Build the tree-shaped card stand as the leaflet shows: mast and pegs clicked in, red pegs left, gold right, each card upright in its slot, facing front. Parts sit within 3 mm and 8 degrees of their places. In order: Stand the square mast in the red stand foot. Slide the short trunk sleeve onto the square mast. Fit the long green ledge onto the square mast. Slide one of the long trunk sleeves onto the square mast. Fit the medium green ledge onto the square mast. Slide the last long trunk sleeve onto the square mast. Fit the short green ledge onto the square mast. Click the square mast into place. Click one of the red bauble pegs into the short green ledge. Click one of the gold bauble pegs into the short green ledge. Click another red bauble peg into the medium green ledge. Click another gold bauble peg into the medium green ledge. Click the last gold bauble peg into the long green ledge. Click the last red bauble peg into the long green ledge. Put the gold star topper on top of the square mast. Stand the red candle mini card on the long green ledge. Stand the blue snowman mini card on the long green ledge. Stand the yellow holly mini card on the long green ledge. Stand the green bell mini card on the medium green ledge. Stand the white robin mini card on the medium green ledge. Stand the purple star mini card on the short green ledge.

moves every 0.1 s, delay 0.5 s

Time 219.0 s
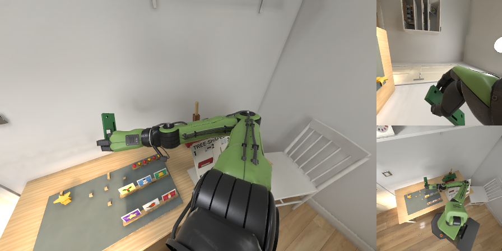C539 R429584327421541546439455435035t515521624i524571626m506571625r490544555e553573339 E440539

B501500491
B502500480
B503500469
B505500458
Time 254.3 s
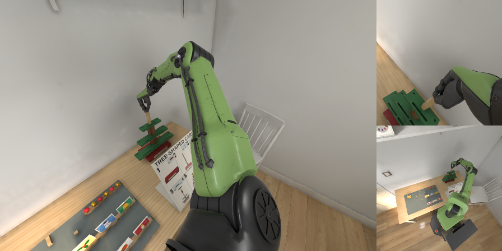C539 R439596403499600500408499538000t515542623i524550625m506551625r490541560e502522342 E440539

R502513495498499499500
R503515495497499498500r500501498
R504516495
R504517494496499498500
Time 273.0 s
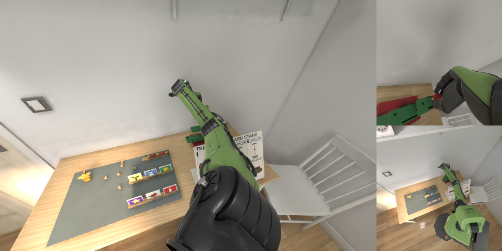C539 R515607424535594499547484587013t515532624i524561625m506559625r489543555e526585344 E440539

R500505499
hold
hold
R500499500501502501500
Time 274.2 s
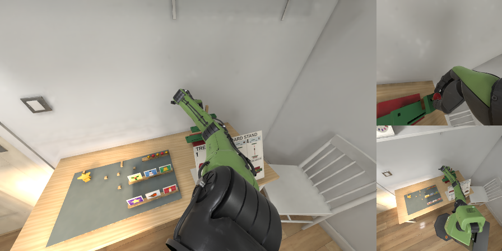C539 R516617425534594499550482585013t514531624i524560625m506559625r489543555e527589342 E440539

R499502499500498499500t502509498
R499502499501498498500
R499503498501498498500
R499503498500498498500t502509498i498494498m499496499
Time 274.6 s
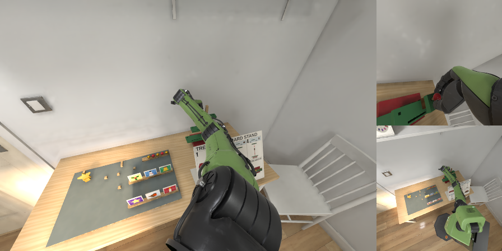C539 R516618425534594499550483585014t514531624i524560625m507559625r489543555e527589342 E440539

Rt502511497i498493497
R500503500t502512497i498492497m500495498
R500503500
Rm500495498
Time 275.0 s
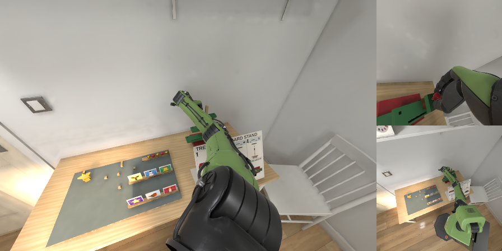C539 R516619424537593501547481586014t514531624i524560625m507559625r489543555e528590342 E440539

hold
hold
R500504500
R500505500499500500500
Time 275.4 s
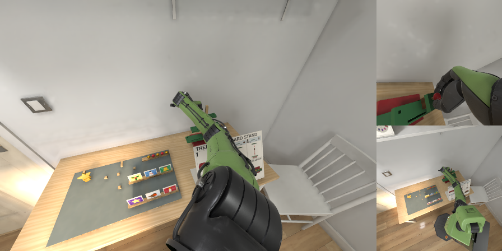C539 R516619424537593501546480587013t514532624i523561625m506559625r489543555e529590342 E440539

hold
hold
hold
R500502501
R500500501
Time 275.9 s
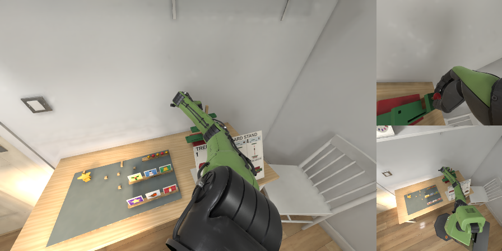C539 R516619424537593501546480587013t514532624i523561625m506559625r489543555e528591342 E440539

R500499500
R500497500
R500495500
R500495500
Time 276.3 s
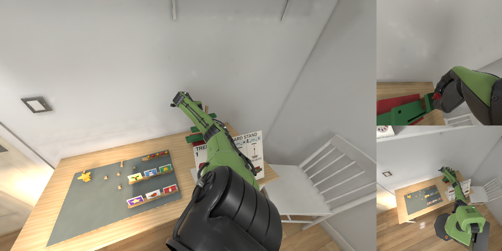C539 R516619424537593501546481587013t514532624i523561625m506559625r489543555e528590342 E440539

R500497499
hold
hold
hold
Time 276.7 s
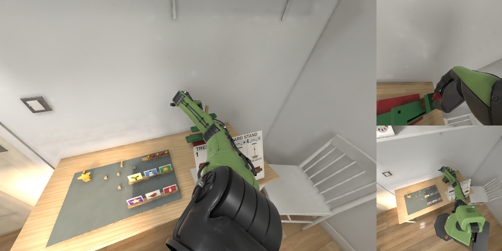C539 R516618424537593500546481587013t515531624i523561625m506559625r489543555e528590342 E440539

R500499502497499500500
R501499503494498500500
hold
hold
hold
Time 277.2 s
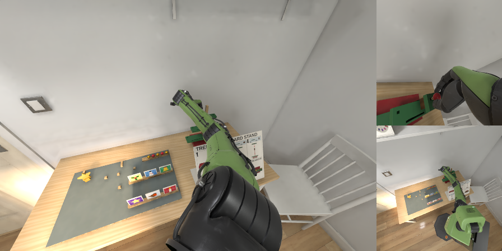C539 R516617424538593500546481587013t515531624i523561625m506559625r489543555e528590342 E440539

R500501500499500500500
R500503500498500500500
R499504500t500512496
R499504499
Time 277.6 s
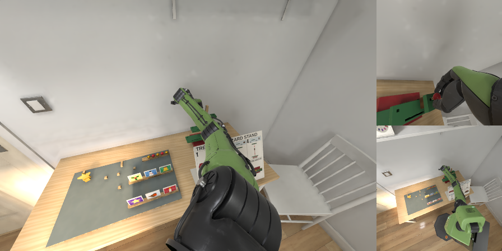C539 R516617425538593496544486589013t515531624i523561625m506559625r489543555e526589343 E440539

R499502499501499499500
R499502499501498498500
R499502498501498498500
R499503498500498498500t502509498i499493498m500497499
Rt502510498i499492498m500496499
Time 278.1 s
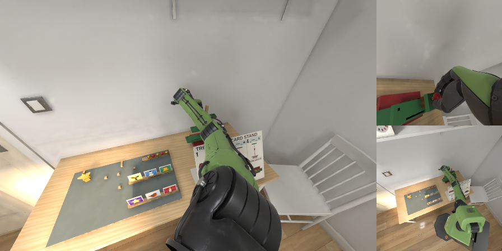C539 R516618425537593494544488589013t514532624i523561625m506559625r489543555e526589343 E440539

Rt502511497i499492497
hold
Ri498491497m500495498
R499502499
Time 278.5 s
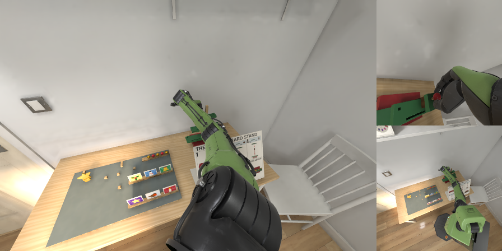C539 R516619424540592497541485590013t514532624i523561625m506559625r489543555e527590342 E440539

hold
R499502499500499500500t501514496i498490497m500494498r500500501
R498503498500496497500t502522492i498485495m500490496
R497504497500493495500t503525490i498484494m500488495
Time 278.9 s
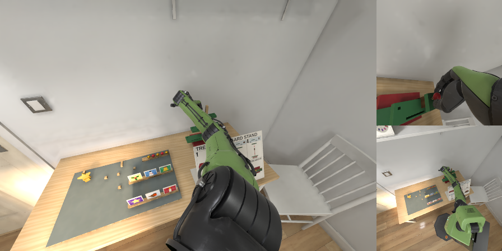C539 R516619424540591497541485590013t514532624i524561625m506559626r489543555e527590342 E440539

R498507497500495496500t503525490m499488494
R500509497499498498500i496483493
R500510497498500499500
R500511497497501499500
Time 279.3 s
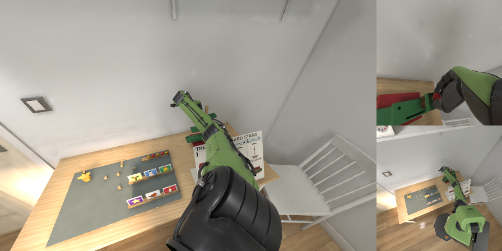C539 R516619424541591498540485591013t514532624i523561625m506559625r489543556e528590342 E440539

R501510496
R501510497
Rt501522492i498481493r500500499
R500509499499500500500
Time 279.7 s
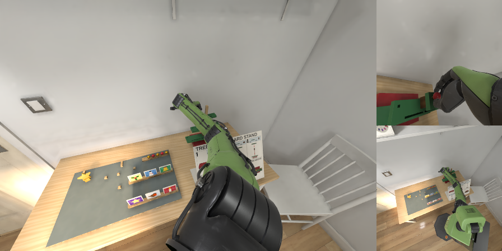C539 R516620424545589501533482593011t515534624i524562625m505558625r489543556e530592341 E440539

hold
hold
hold
R501506499499501500500t500518493i498484494m501489495
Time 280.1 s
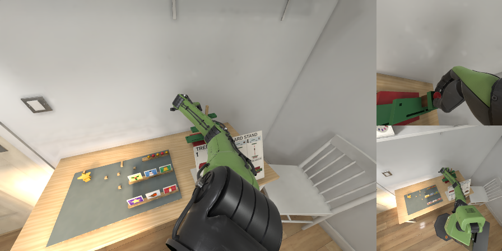C539 R516621423546589500533483593011t516535623i523563625m505559625r489543556e530592341 E440539

R501502501500501501500t500516494i498485495m501490496
R501501502500502502500t499515494m500491496
R500499501499503502500t499514495i497485495m499492497
R500499500499503502500i497486495
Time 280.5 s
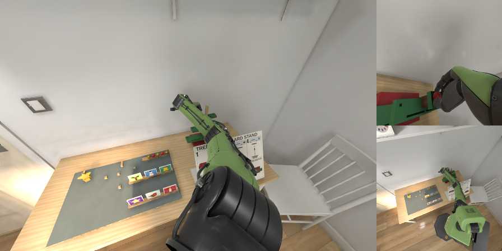C539 R516621424545589500533483593011t515535624i524563625m505559625r489543555e530592341 E440539

R500499500499502501500i497487495m500493497
Rt501515495
R500499499i498488496
Ri498489496m500494497
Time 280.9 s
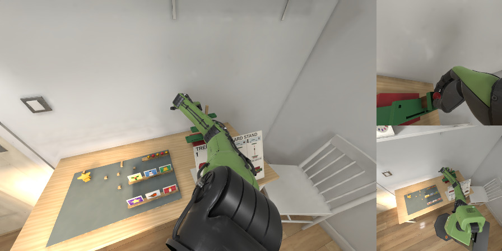C539 R516621424543590499536484592012t514533624i524561625m506558625r489543555e528591341 E440539

hold
hold
Rt501507498i499494498m500497499
Rt501500500i501500500m500499500
